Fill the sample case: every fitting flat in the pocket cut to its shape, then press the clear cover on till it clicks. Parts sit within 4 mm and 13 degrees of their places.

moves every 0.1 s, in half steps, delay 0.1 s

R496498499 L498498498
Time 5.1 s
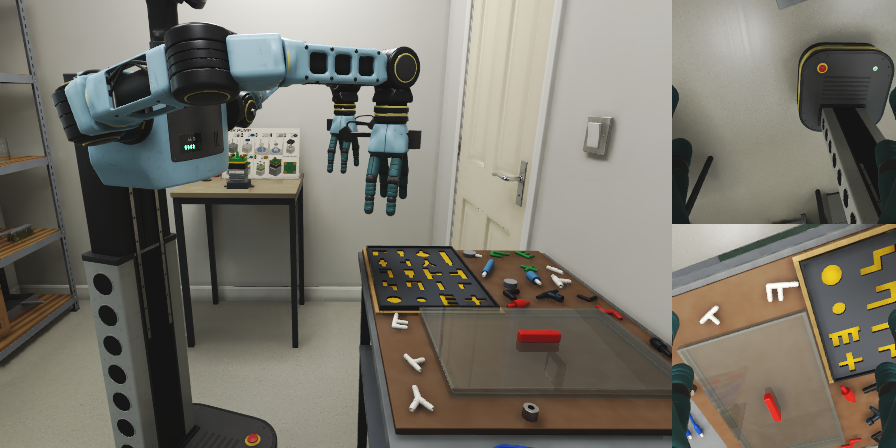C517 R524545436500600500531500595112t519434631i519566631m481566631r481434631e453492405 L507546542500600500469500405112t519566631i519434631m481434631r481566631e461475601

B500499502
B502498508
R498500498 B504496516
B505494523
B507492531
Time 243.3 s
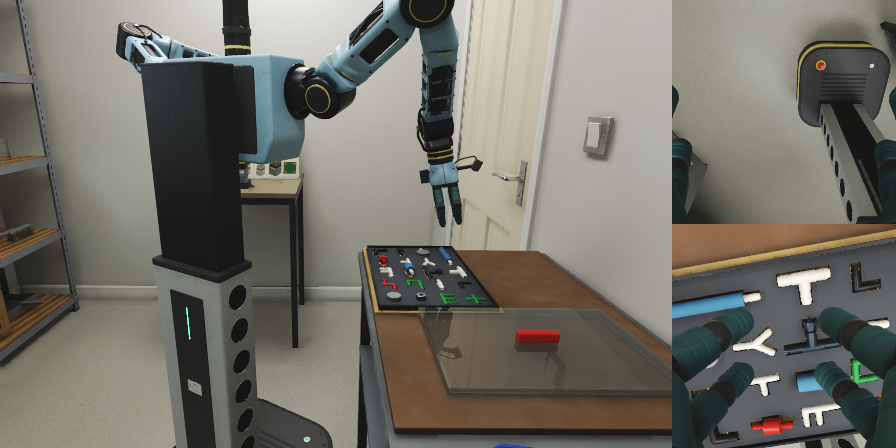C517 R569571496519598497492498400033t519476631i519526631m481526632r481473631e539457454 L418536620500600500587500450112t519566631i519434631m481434631r481566631e351464588

R433540514494388536500t500501500i500498500m500498500r500503500
R427538515488388535500i500499500
R420536516483388531500m500499500r500501500
R414536519476388528500
R410534520474390525500
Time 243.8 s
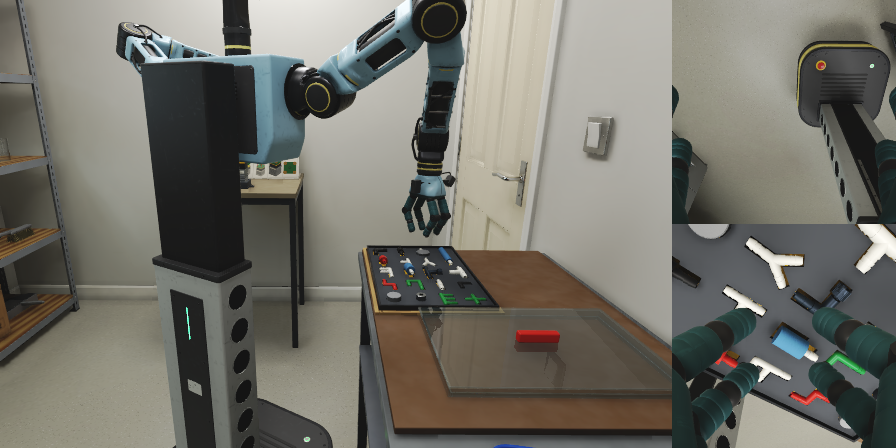C517 R554579500496600495565499424030t519477631i519523631m481523631r481477631e545463455 L418536620500600500587500450112t519566631i519434631m481434631r481566631e351464588

R410532520471396519500
R414528521472404515500
R426524517477418508500
R438522515481434505500
R453518512486452502500
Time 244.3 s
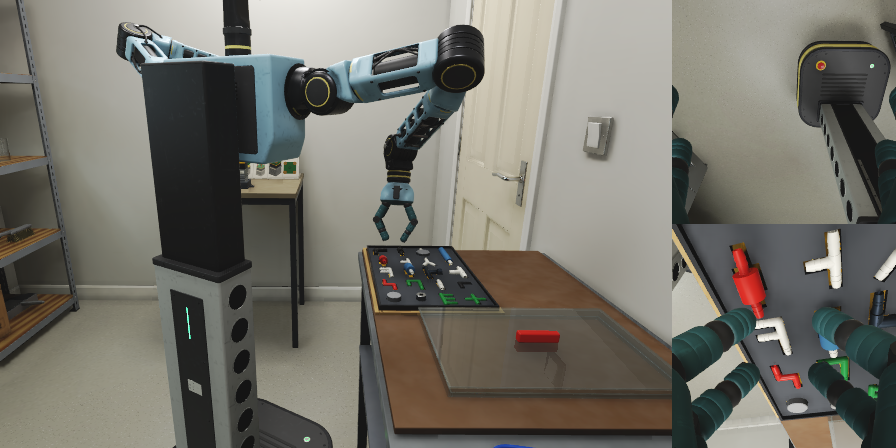C517 R537585503495596472599500483030t519477631i519523631m481523631r481477631e557484460 L418536620500600500587500450112t519566631i519434631m481434631r481566631e351464588

R467514508490468500500
R480508503
hold
R496502501
hold
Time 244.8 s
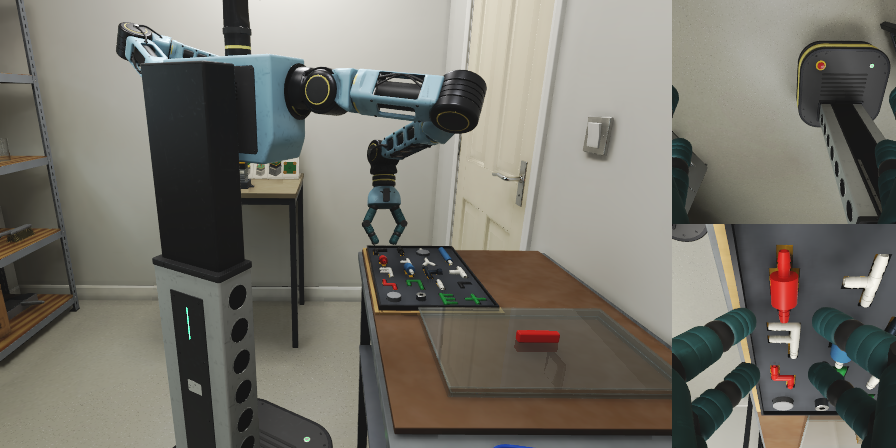C517 R532588505501594466600500501030t519477631i519523631m481523631r481477631e559503460 L418536620500600500587500450112t519566631i519434631m481434631r481566631e351464588

hold
hold
R501508492
R499518484
R501530480
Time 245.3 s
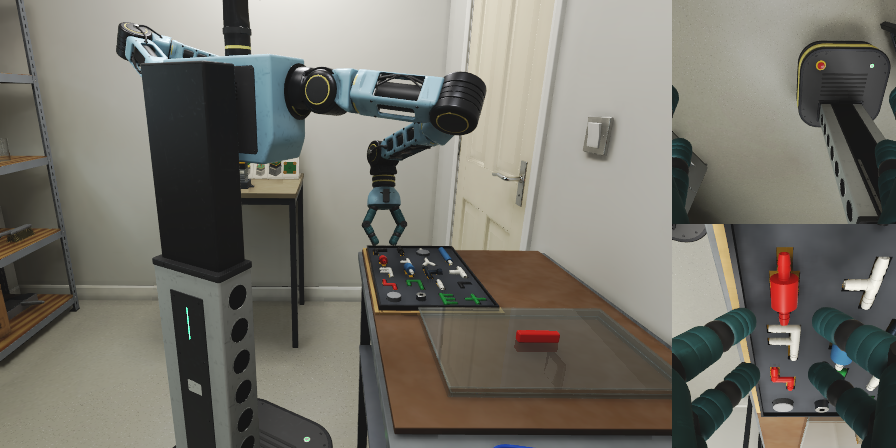C517 R532589505501594466600500501030t519477631i519523631m481523631r481477631e559504459 L418536620500600500587500450112t519566631i519434631m481434631r481566631e351464588

R498538478
R499540482
R498538488
R499530492500502500500
R498522498
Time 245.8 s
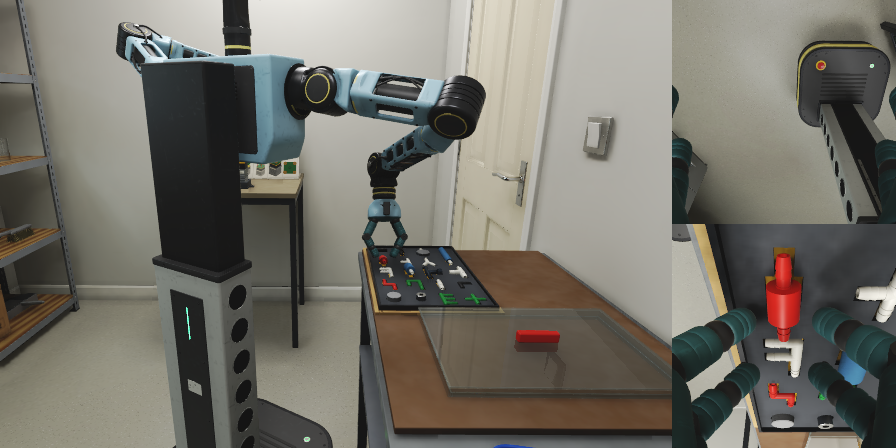C517 R532596501500594466600500501030t519477631i519523631m481523631r481477631e558506459 L418536620500600500587500450112t519566631i519434631m481434631r481566631e351464588

R500512498
R500506498500500500500
hold
hold
hold
Rt500511500i500489500m500489500r500511500
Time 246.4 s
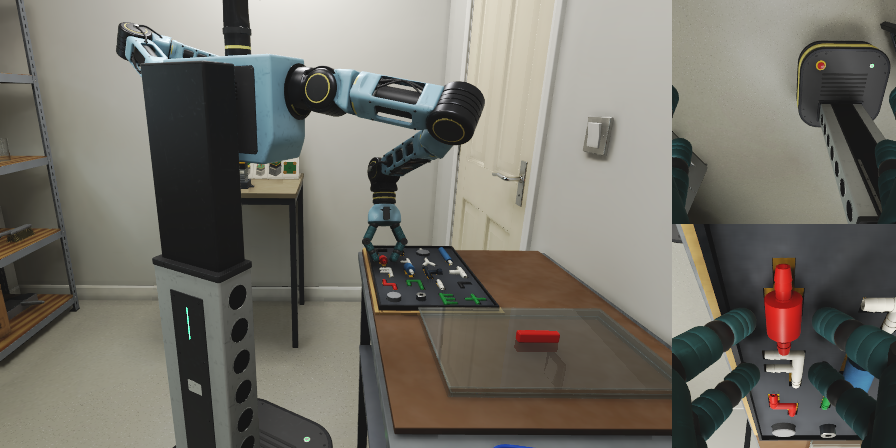C517 R532598501500594466600500501030t519477631i519523631m481523631r481477631e558509459 L418536620500600500587500450112t519566631i519434631m481434631r481566631e351464588

Rt500504499i500495499m500495499r500505499
Rt500507498i500489497m500489497r500510497
Rt500509496i500487495m500487495r500513495
Rt500509497
Rt500508498r500508498
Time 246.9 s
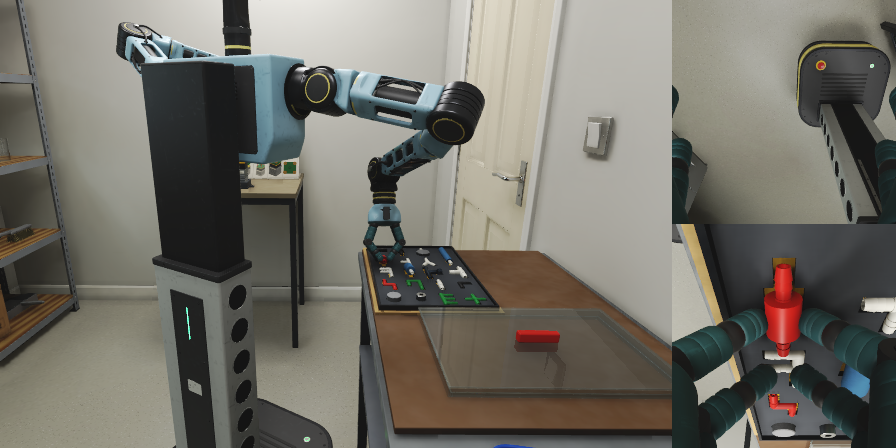C517 R532598501500594466600500501015t519485630i519515630m481509628r481490628e558509459 L418536620500600500587500450112t519566631i519434631m481434631r481566631e351464588

R498498500i500488496
hold
R496498503m500497499
hold
R498500502504502499500
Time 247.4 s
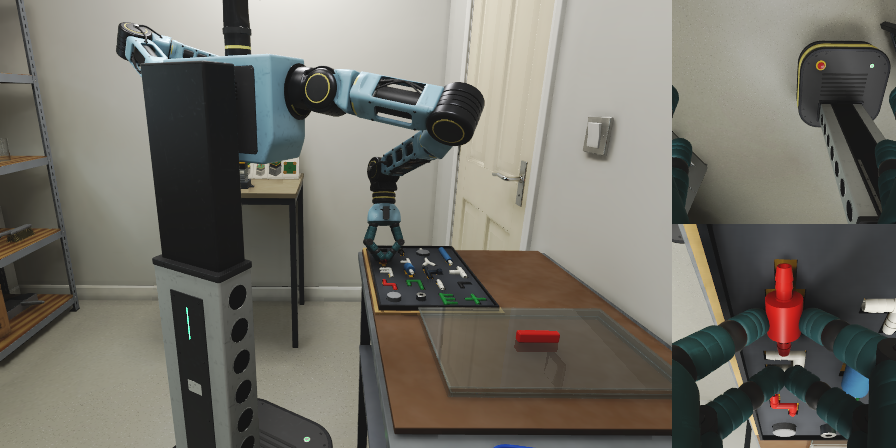C517 R532598501500594466600500501014t519485630i519515630m481507627r481493628e558509459 L418536620500600500587500450112t519566631i519434631m481434631r481566631e351464588

R500500498512502500500
R499502496516500499500
R499500496512500500500
hold
hold
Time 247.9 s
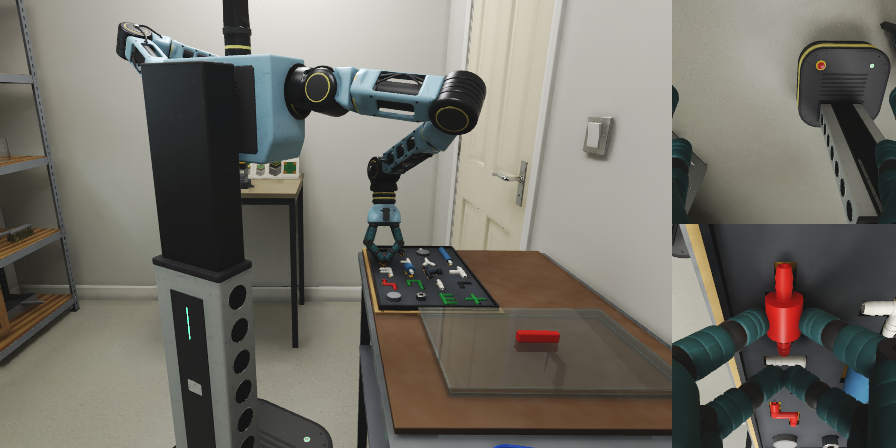C517 R532598502500596472600500500014t519485631i519515630m481507627r481493628e558504459 L418536620500600500587500450112t519566631i519434631m481434631r481566631e351464588

hold
hold
R498500498t500504498i500494498m500498499r500501499
R498502498t500501500i500501500m500499500r500499500
Rt500498500i500502500m500502500r500498500
Rt500496500i500504500m500505500r500496500
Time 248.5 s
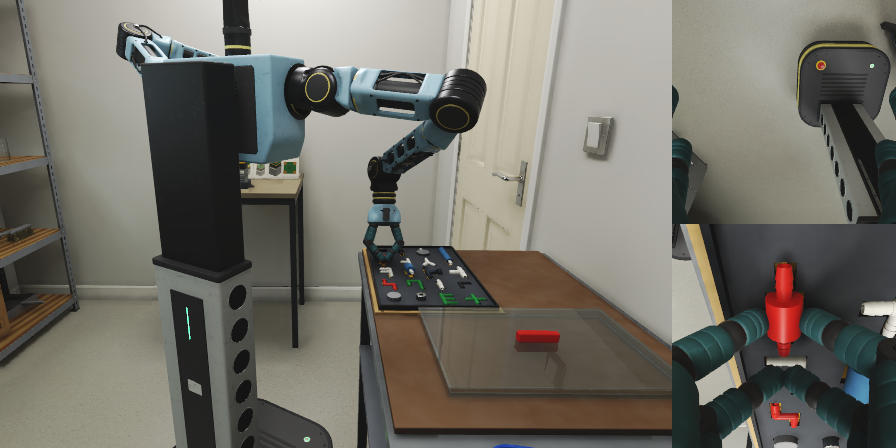C517 R532598502500596473600500500015t519485630i519516631m481507627r481493628e558503459 L418536620500600500587500450112t519566631i519434631m481434631r481566631e351464588

R500496498t500491500i500507500m500511501r500489501
R500492498t500493500m500512502r500488502
R500484498i500504500m500511502r500489502
R500476498m500508502r500493502
R505464493
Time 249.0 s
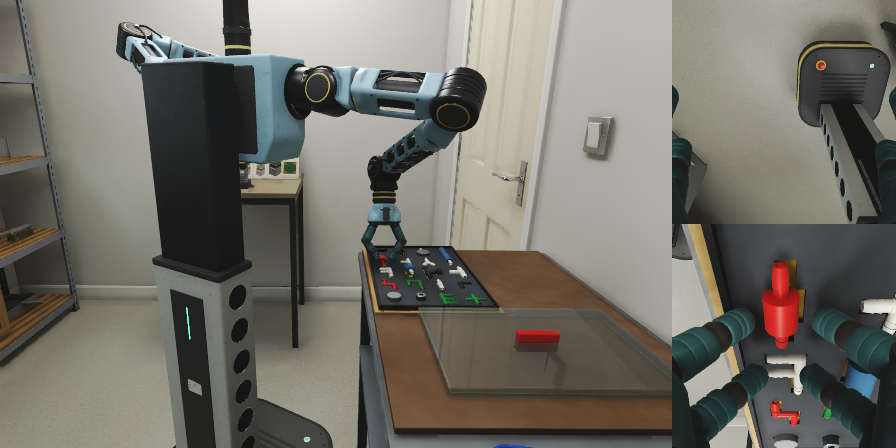C517 R532598501500596473600500500031t519476631i519524631m481519629r481481629e559502459 L418536620500600500587500450112t519566631i519434631m481434631r481566631e351464588

R513454483498498500500m500503501r500497501
R535454466494496501500
R556460448490496500500
R565474442490496500500
R561484443492498499500
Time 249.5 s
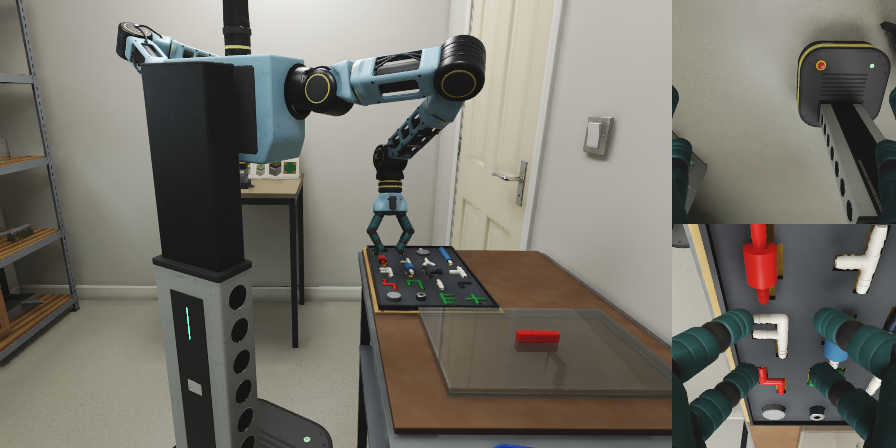C517 R537590497500596471600500502032t519476631i519524631m481524631r481476631e558486461 L418536620500600500587500450112t519566631i519434631m481434631r481566631e351464588

R549492455494498499500
R535496468
R519498480
hold
hold
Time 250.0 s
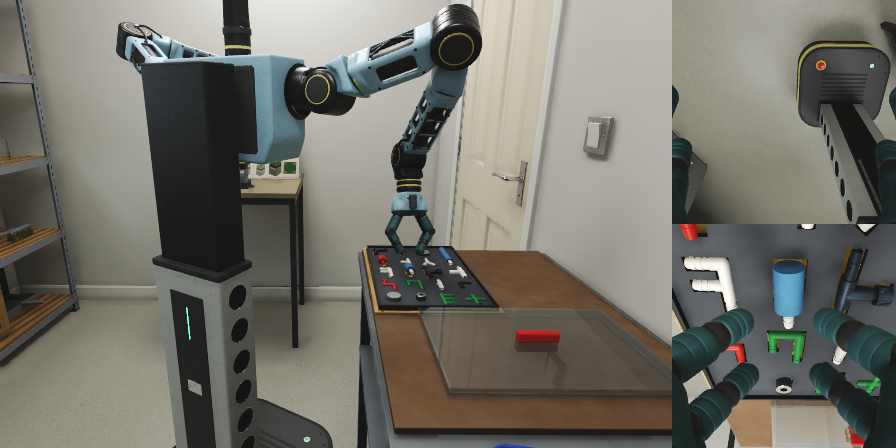C517 R546588489501594467600500503032t519476631i519524631m481524631r481476631e555474463 L418536620500600500587500450112t519566631i519434631m481434631r481566631e351464588

hold
hold
R499510494498500500500
R500520488
R499532484
R499540484
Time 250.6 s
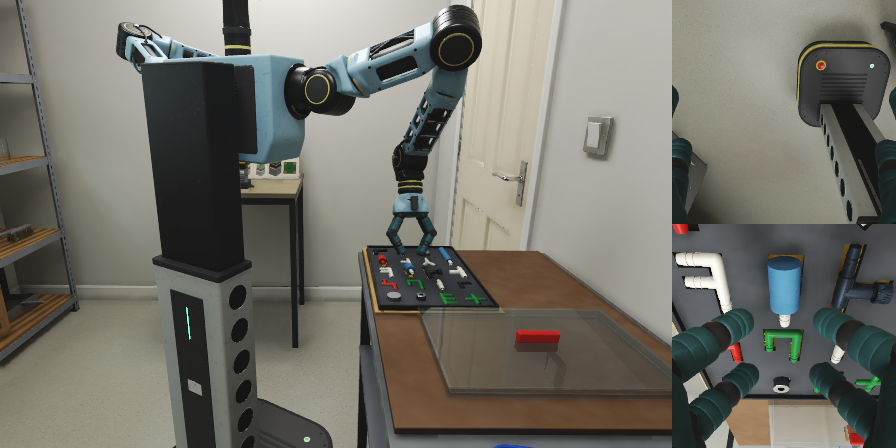C517 R547589488501594466600500503032t519476631i519524631m481524631r481476631e556475463 L418536620500600500587500450112t519566631i519434631m481434631r481566631e351464588

R500540488
R499538492
R497528496
R498520498
R498512498
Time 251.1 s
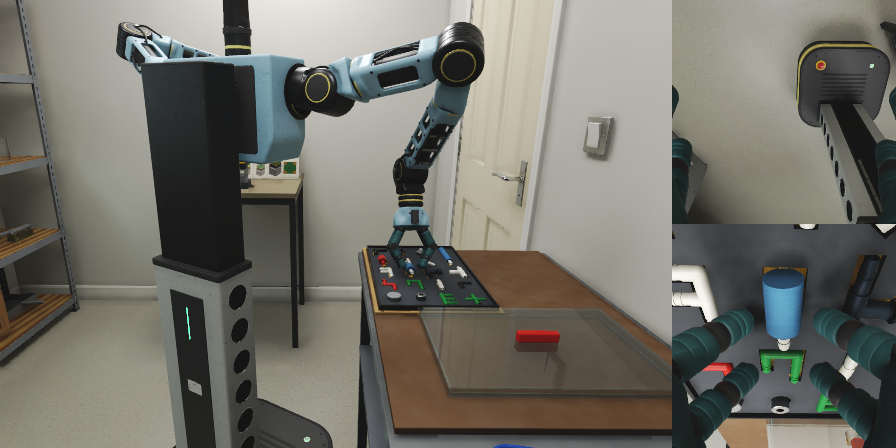C517 R547597486501594465600500503032t519476631i519524631m481524631r481476631e558483462 L418536620500600500587500450112t519566631i519434631m481434631r481566631e351464588

hold
hold
hold
hold
Rt500511500i500489500m500489500r500511500
Rt500502500i500496499m500496499r500504499
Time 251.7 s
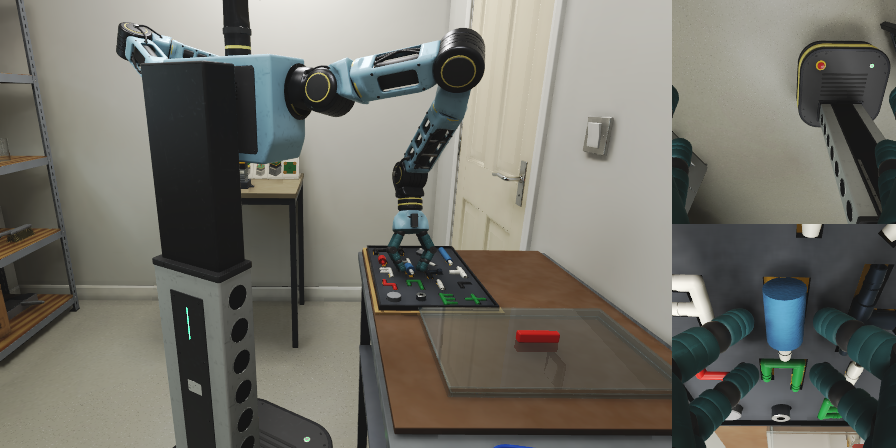C517 R547598486501594466600500503032t519476631i519524631m481524631r481476631e558484462 L418536620500600500587500450112t519566631i519434631m481434631r481566631e351464588

Rt500502500i500497500m500497500r500503500
Rt500504500i500496500m500496500r500505500
Rt500504501i500496501m500497501r500504501
Rt500504500i500496500m500496500r500504500
Rt500501499i500498499m500499499
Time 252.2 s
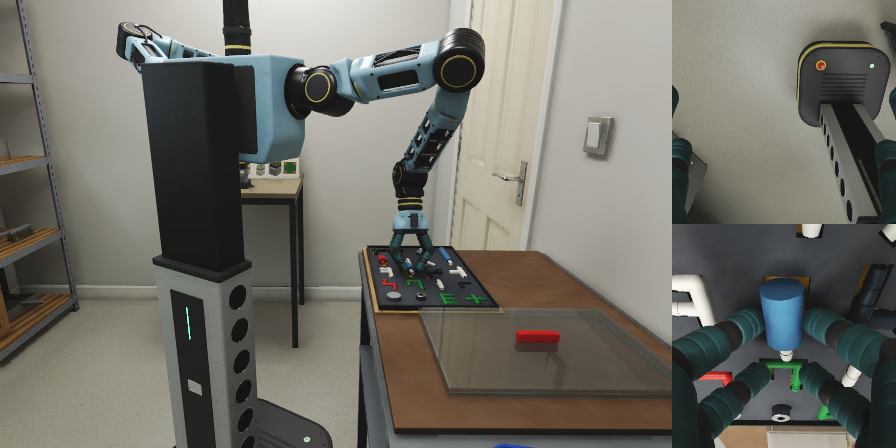C517 R547598486501594466600500503019t519483631i519518631m481516631r481484631e558484462 L418536620500600500587500450112t519566631i519434631m481434631r481566631e351464588

Rt500505498i500493497m500495498r500505498
Rt500508497i500488495m500491496r500510496
Rt500509497i500486495m500490496r500511495
Rt500509497i500486495m500492497
R498498500500502500500t500506498i500490497m500499500r500501500
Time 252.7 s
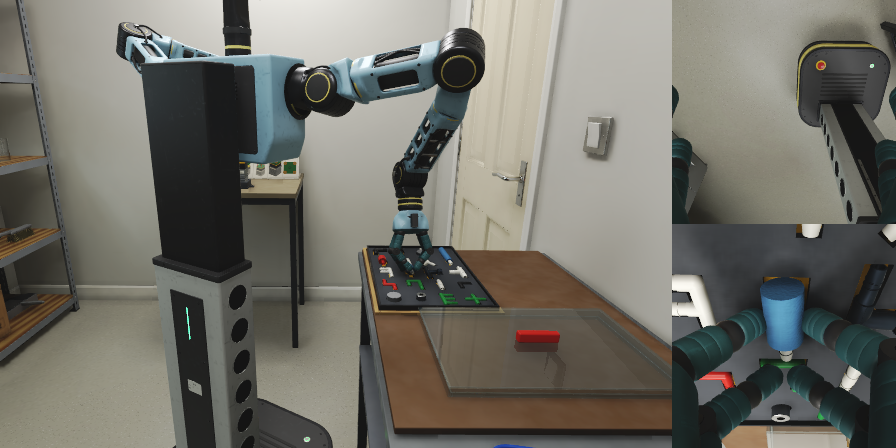C517 R547598486501594466600500503017t519484631i519517631m481508628r481493628e558484462 L418536620500600500587500450112t519566631i519434631m481434631r481566631e351464588

R498498500500504500500t500504499i500494498m500504502r500496502
R498498502500506500500
R500500500504504499500
R500500498508502499500r500499500
R499500496510500500500
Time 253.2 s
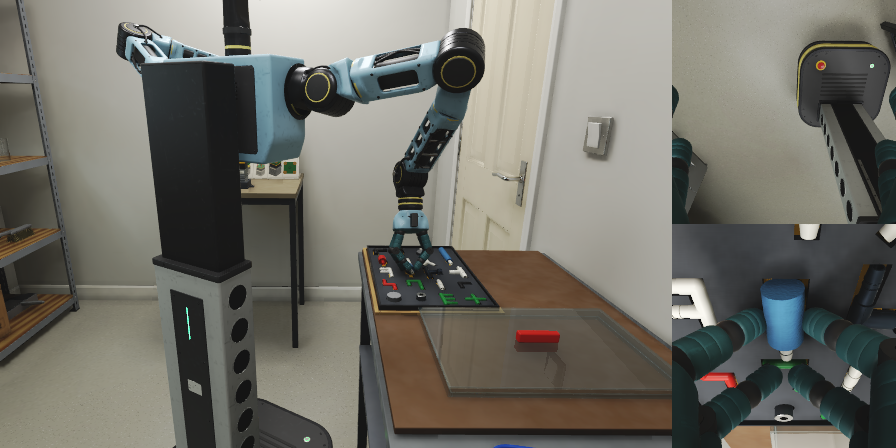C517 R546598486500594465600500501018t519483631i519517631m481510629r481491629e558484462 L418536620500600500587500450112t519566631i519434631m481434631r481566631e351464588

hold
hold
hold
hold
Rt500503499i500495499
R498502498t500501500i500498500
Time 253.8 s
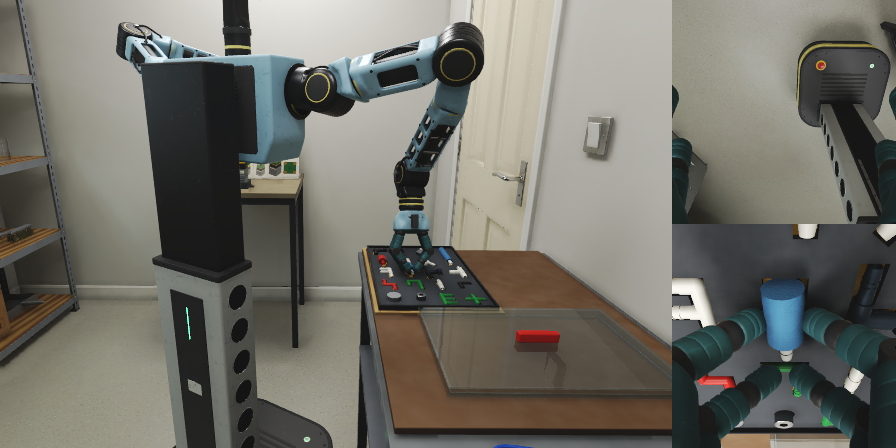C517 R547598486500595470600500501018t519483631i519517631m481511629r481491629e558482462 L418536620500600500587500450112t519566631i519434631m481434631r481566631e351464588

Rt500499500i500501500m500501500r500499500
Rt500497500i500503500m500504500r500496500
R500498498t500495499i500505499m500506500r500494500
R500494498t500494500i500506500m500508501r500491501
R500486500t500497500m500507501r500491501
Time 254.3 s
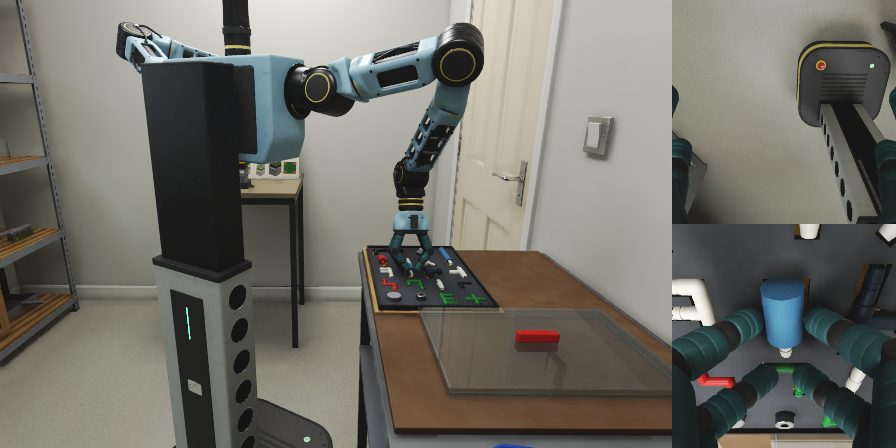C517 R546599486500595470600500501023t519480631i519520631m481514629r481488629e558482462 L418536620500600500587500450112t519566631i519434631m481434631r481566631e351464588

R498476498i500501500m500506501r500493501
R500470500502502500500m500504501r500496501
R500466500508502499500i500499500r500497501
R506460501520500501500
R511452502535500500500
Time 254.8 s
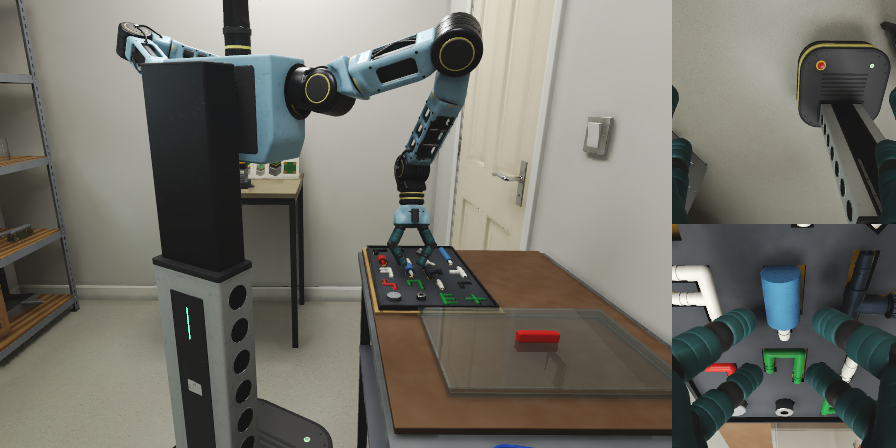C517 R547595486500596470600500500030t519477631i519523631m481521631r481479630e556476463 L418536620500600500587500450112t519566631i519434631m481434631r481566631e351464588

R517448505555500501500
R519452507571502502500
R526460508581504500500
R530466509583504498500
R532472507575502497500
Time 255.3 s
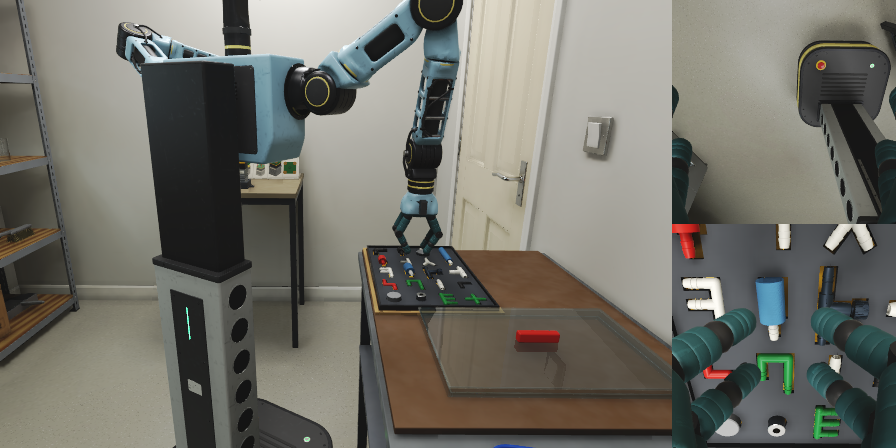C517 R549586488499600502600501500029t519477631i519523631m481522631r481478631e545457464 L418536620500600500587500450112t519566631i519434631m481434631r481566631e351464588

R525480504562500497500
R516486501549500500500
R510492500535500500500
R504494499520500501500
hold
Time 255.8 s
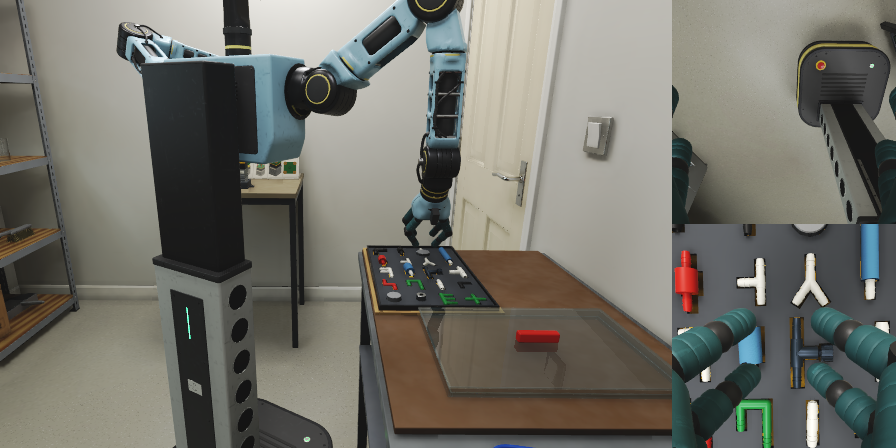C517 R555582490501589546600500499029t519477631i519523631m481522631r481478631e546457466 L419536621500600500587500450112t519566631i519434631m481434631r481566631e351464588

hold
hold
hold
hold
Rt500488500i500512500m500512500r500488500
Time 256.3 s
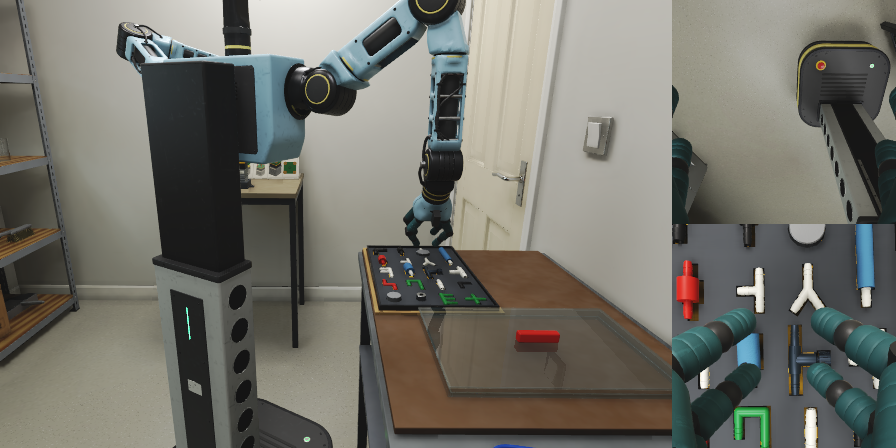C517 R555581490501586551600500499029t519477631i519523631m481522631r481478631e547458466 L418536620500600500587500450112t519566631i519434631m481434631r481566631e351464588

Rt500476500i500524500m500524500r500476500
Rt500468500i500534500m500534500r500466500
Rt500470500i500532500m500533500r500468500
Ri500523499m500524499r500477499
Rt500490499
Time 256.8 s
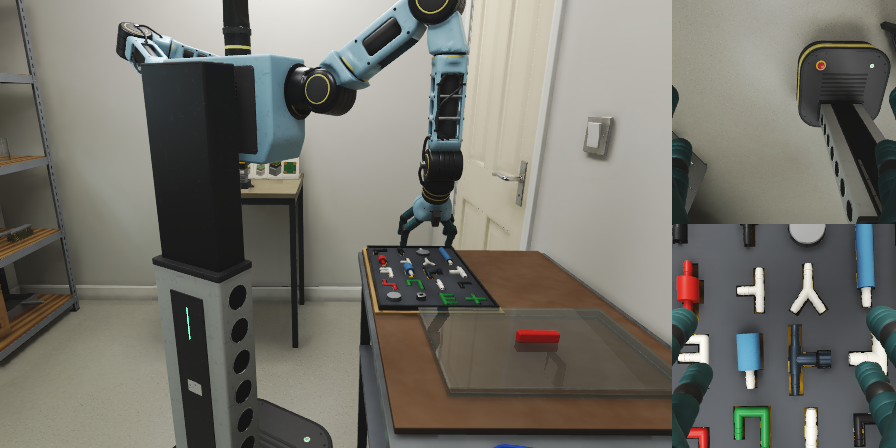C517 R555581490501586551600500499102t519440632i519558632m481558632r481442632e547458466 L418536620500600500587500450112t519566631i519434631m481434631r481566631e351464588

hold
Rt500498500r500498500
hold
R501500494500498500500t500512500i500488500m500487500r500513500
R506500485498490498500t500512500r500513500
R513500467494480499500t500511500i500489500m500488500r500511500
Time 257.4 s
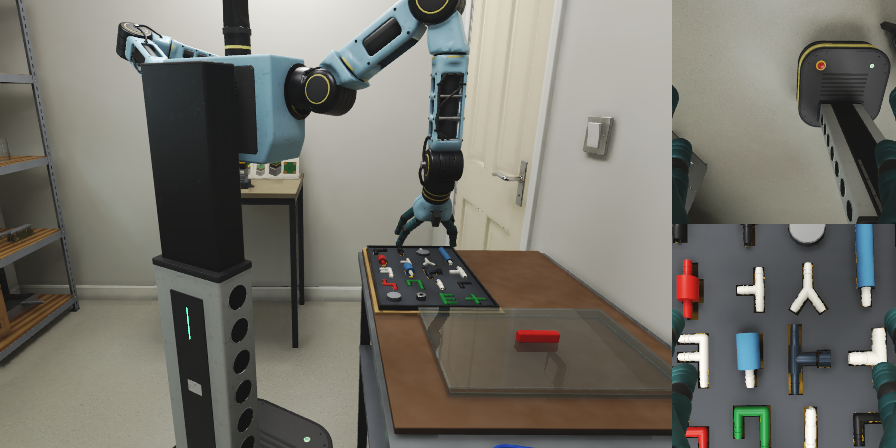C517 R555581490500586551600500499103t519441632i519560632m481560631r481440632e547458466 L418536620500600500587500450112t519566631i519434631m481434631r481566631e351464588

R521500448487466498500t500511500i500489500m500489500r500511500
R532502426483452497500t500511500i500489500m500488500r500511500
R541504406479440496500t500511500i500489500m500488500r500511500
R548504390477430494500t500511500i500489500m500489500r500511500
R552504377476424490500t500511500i500489500m500489500r500511500
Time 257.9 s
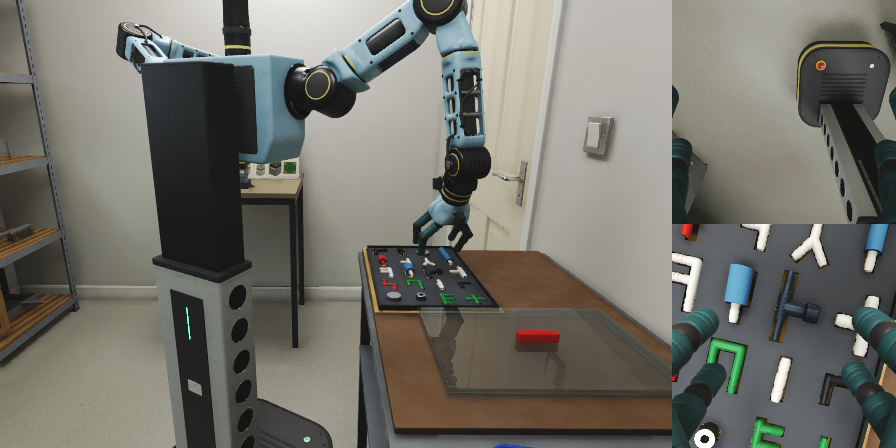C517 R561582477489590541596499528070t519458632i519544631m481543631r481457631e550459472 L418536620500600500587500450112t519566631i519434631m481434631r481566631e351464588

R555504371475422486500t500511500i500489500m500488500r500511500e525532518
R556504365477420484500t500512500i500488500m500488500r500512500e528538520
R555504363479420481500t500511500i500488500m500488500r500512500e527542516
R555504363480422479500t500506500i500489500m500495500r500506500e525544504
R555504363484424476500t500504500i500494500m500494500r500506500e517542483
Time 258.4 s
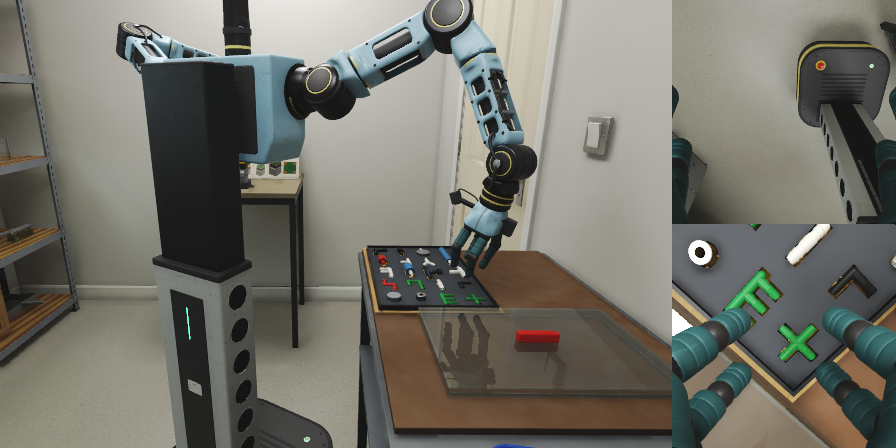C517 R571583450481597518567499574036t519476632i519527632m481526631r481473632e556466476 L418536620500600500587500450112t519566631i519434631m481434631r481566631e351464588

R555504359486426476500t500504499i500497499m500496499r500505499
R553504361488428476500t500507498i500493498m500490498r500510498
R548504368490434477500t500500499i500499500m500499500r500502500
R543504383494442479500t500498500
R536504400495452483500
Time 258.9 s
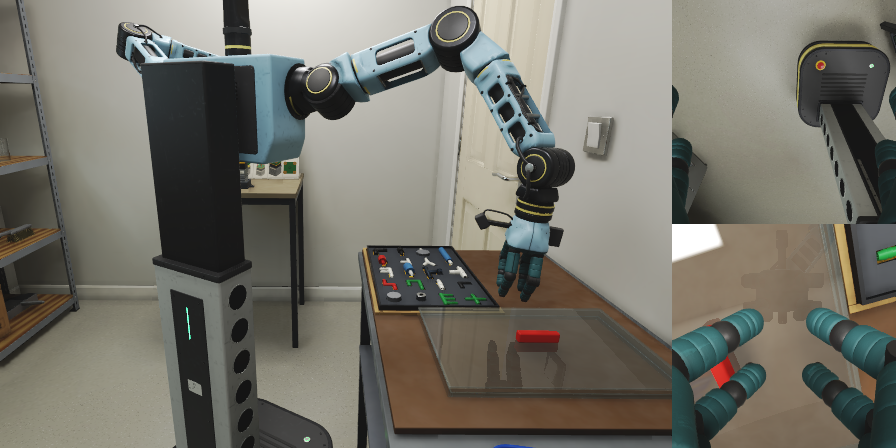C517 R583584423491600503523499597024t519480630i519521631m481520631r481480631e558475468 L418536620500600500587500450112t519566631i519434631m481434631r481566631e351464588

R527504422497464484500
R521504444498474488500r500499500
R512502465499484492500
R505500481
hold
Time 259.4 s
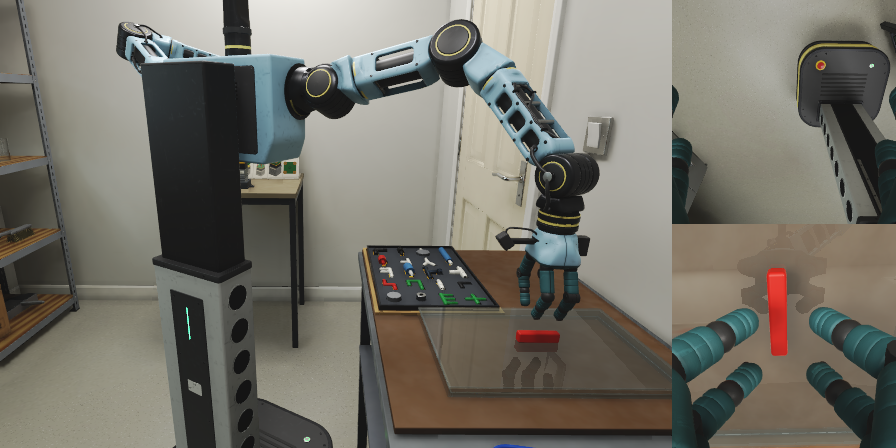C517 R588585409499600501501499600027t519479631i519522631m481522631r481478631e557482460 L418536620500600500587500450112t519566631i519434631m481434631r481566631e351464588

R500498498500498498500
hold
hold
R496510499
R493524497500502498500
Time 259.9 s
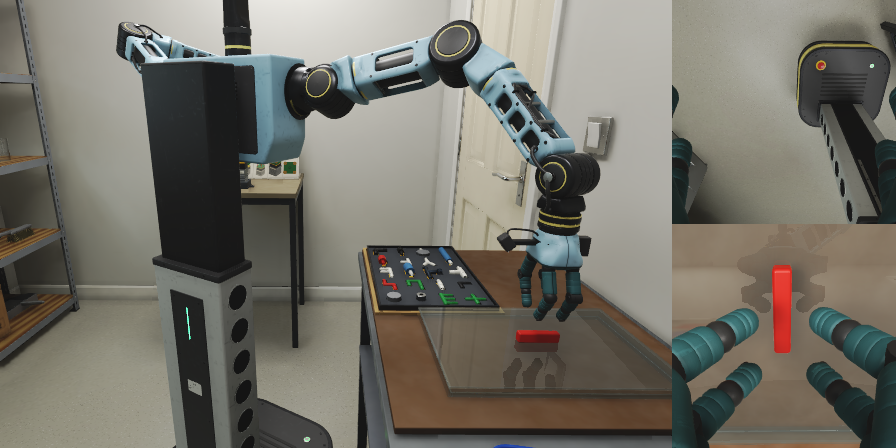C517 R588585409500600501500499600027t519479631i519522631m481522631r481478631e557482460 L418536620500600500587500450112t519566631i519434631m481434631r481566631e351464588

R493542497
R493550497
R496550499
R496546501
R498534500
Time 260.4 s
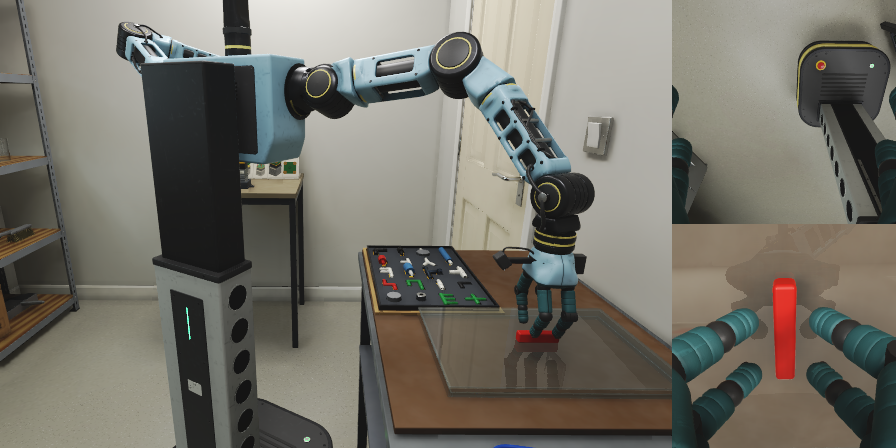C517 R587593408500600501501499600027t519479631i519522631m481522631r481478631e557487457 L418536620500600500587500450112t519566631i519434631m481434631r481566631e351464588

R498524500
hold
hold
hold
hold
hold
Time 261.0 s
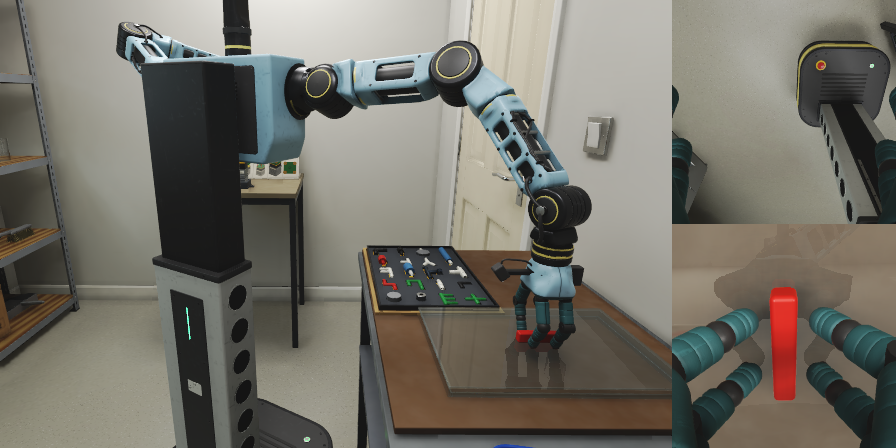C517 R587597408500600500501500600027t519479631i519522631m481522631r481478631e557491456 L418536620500600500587500450112t519566631i519434631m481434631r481566631e351464588

hold
R496498499
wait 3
Rt500504501i500495500m500495500r500506500
hold
Rt500505500i500494500m500495500
Rt500506500i500494500m500495500r500506500
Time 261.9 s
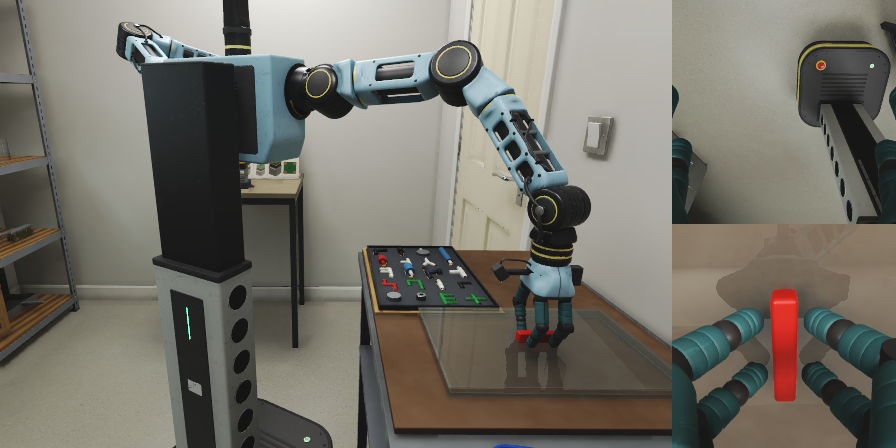C517 R587597408500600500501500600020t519482631i519518631m481518631r481483631e557491456 L418536620500600500587500450112t519566631i519434631m481434631r481566631e351464588

Rt500506500i500494500m500495500r500506500
Rt500505500i500494500m500495500r500506500
Rt500501500i500499500m500494500r500501500
Rt500510495i500484493m500485493r500515493
Rt500520490i500470483m500472484r500529483
Rt500527484i500462473m500463474r500538473
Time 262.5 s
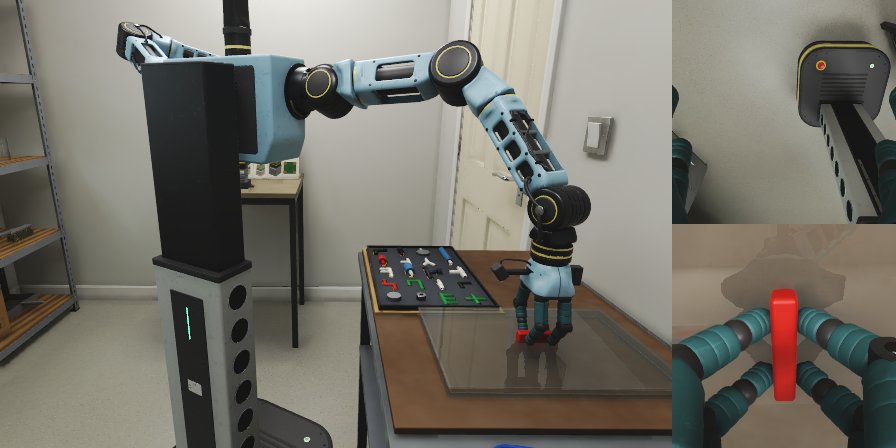C517 R587597408500600500501500600009t519488631i519513631m481513631r481488631e557491456 L418536620500600500587500450112t519566631i519434631m481434631r481566631e351464588

hold
R498494500t500525485
R498490500
R498482500
R498472500
R496462499
R496456501
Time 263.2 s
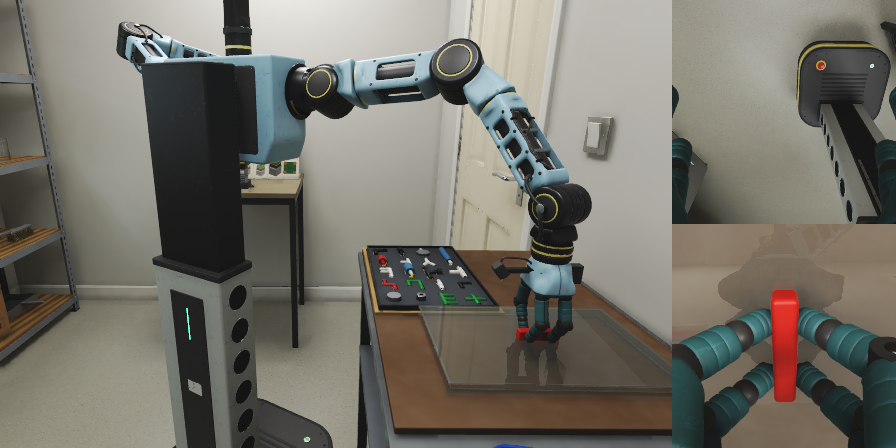C517 R587596408500600500501500600007t519489630i519512631m481512631r481489631e557490457 L419536620500600500586500450112t519566631i519434631m481434631r481566631e351464588

R493452505500502500500
R493454515500506500500
R484460535500514500500
R473470557500524500500
R461480582500536500500
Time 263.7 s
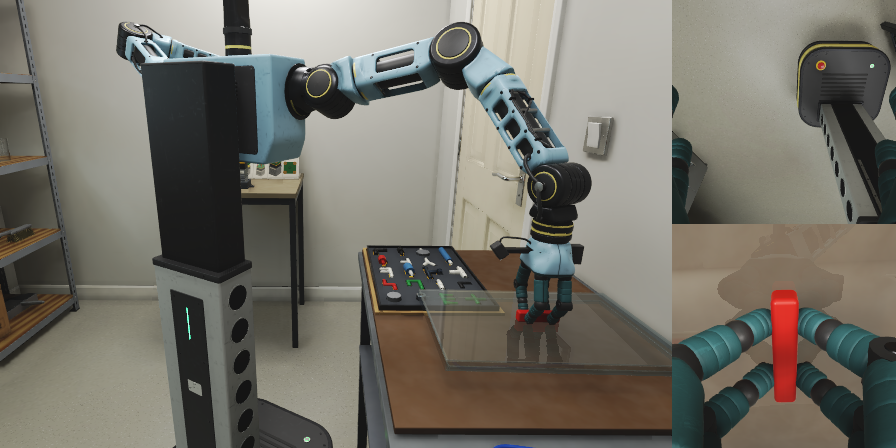C517 R586588410500600500504500600007t519489630i519512631m481512631r481489631e557482460 L419536620500600500587500450112t519566631i519434631m481434631r481566631e351464588

R455488601500544500500
R447494617500552500500
R442496624500560502500
R441496628502564502500
R441496628502568502500
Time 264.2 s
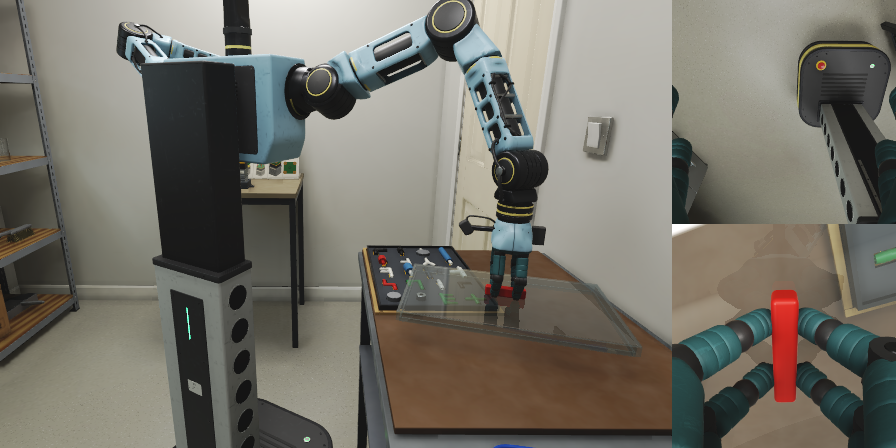C517 R578586430501600499534501594007t519489630i519512631m481512631r481489631e556469470 L419536620500600500587500450112t519566631i519434631m481434631r481566631e351464588

R441496626502568502500
R440496624502570502500
R442496622502572500500
R443496617502574500500t500524487m500464474
R445496615502574500500
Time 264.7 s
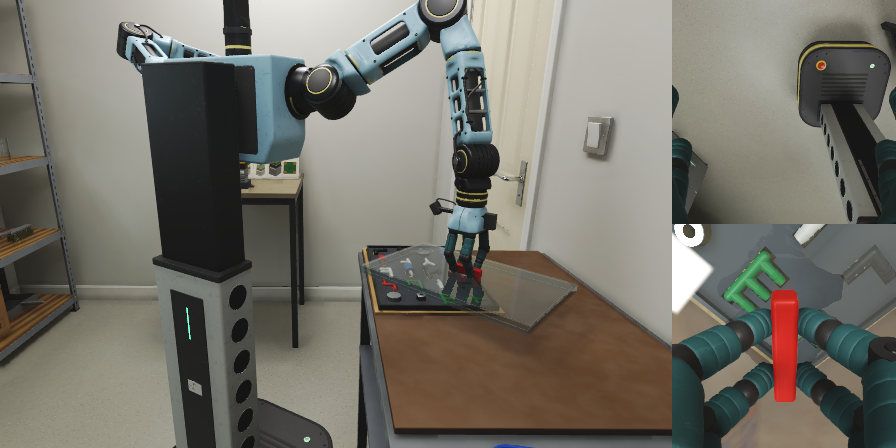C517 R567586456500600499574500567007t519489630i519512631m481512631r481489631e553460481 L419536620500600500586500450112t519566631i519434631m481434631r481566631e351464588

R446496613502574502500
R451498606502572502500
R454500595502568500500
R461506578502556500500
R468514562502546500500
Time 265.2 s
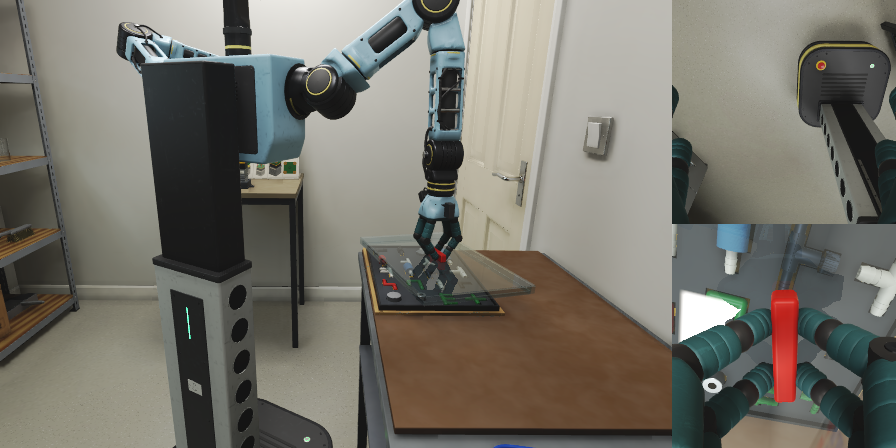C517 R558586479501600499598500522007t519489630i519512631m481512631r481489631e549455484 L418536621500600500587500450112t519566631i519434631m481434631r481566631e351464588

R477522541502530502500
R486524527502518502500
hold
R497508509
hold
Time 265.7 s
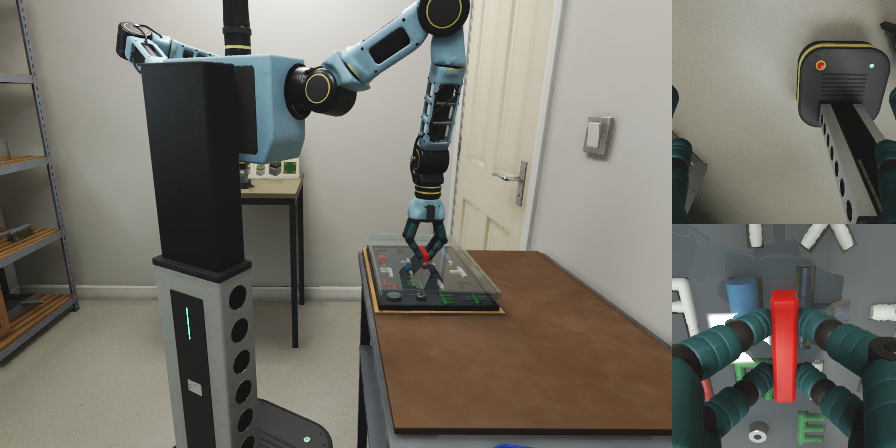C517 R554590488500600500600500500007t519489630i519512631m481512631r481489631e550461468 L419536620500600500587500450112t519566631i519434631m481434631r481566631e351464588

hold
hold
hold
R498502498500500498500
R498506498
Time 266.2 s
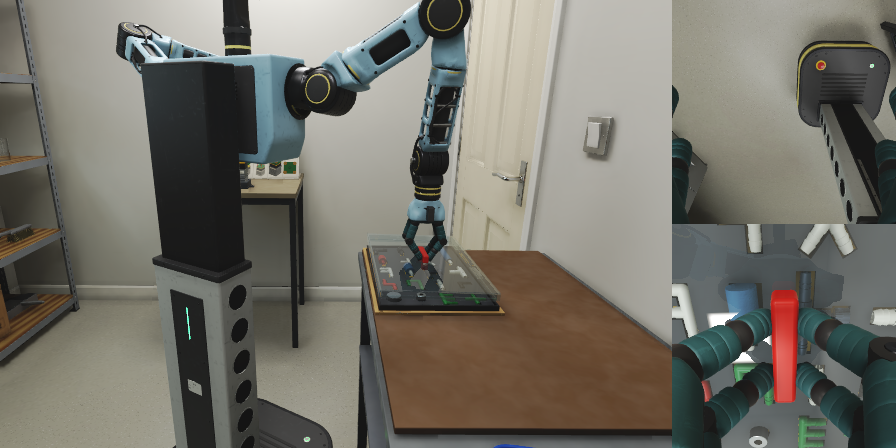C517 R554590488500600500600500500007t519489630i519512631m481512631r481489631e550462467 L418536620500600500587500450112t519566631i519434631m481434631r481566631e351464588

R498510498
R498510498
R498508498
R496506499
hold
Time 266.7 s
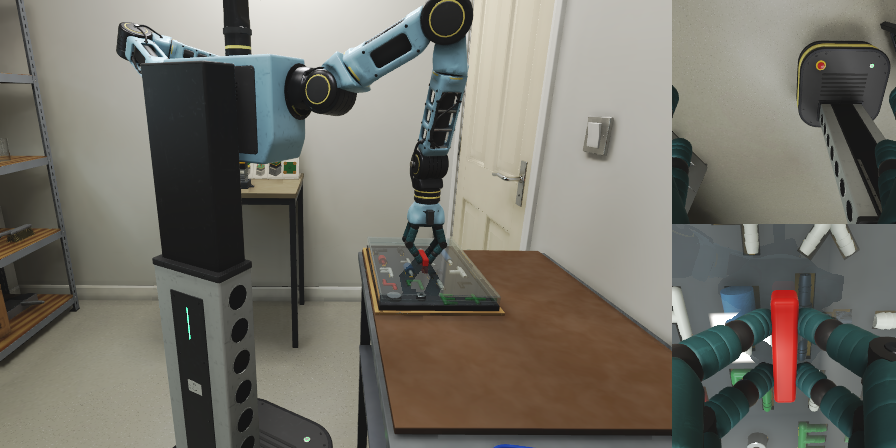C517 R554593488500600500600500500007t519489630i519512631m481512631r481489631e551465465 L418536620500600500587500450112t519566631i519434631m481434631r481566631e351464588

hold
R498498498
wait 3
R498500498
R498502498
R498504498
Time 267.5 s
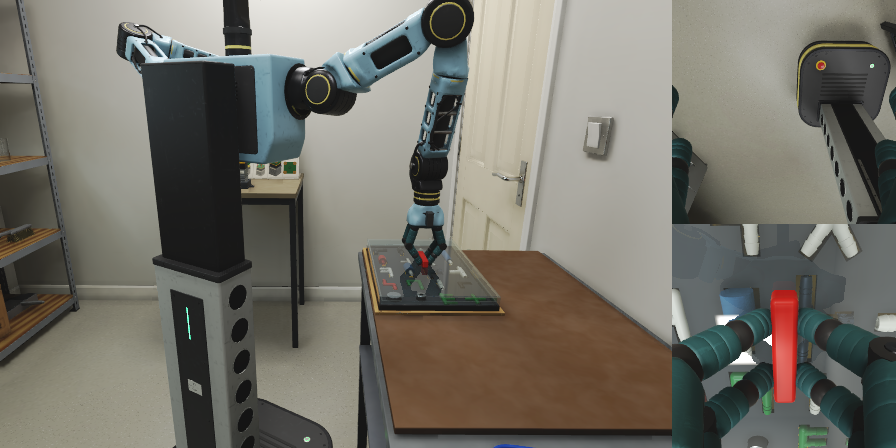C517 R554593488501600500600499500007t519489630i519512631m481512631r481489631e552466464 L418536620500600500587500450112t519566631i519434631m481434631r481566631e351464588

R498506498
R498506498
R498510498500498502500
R498512498
R498516498
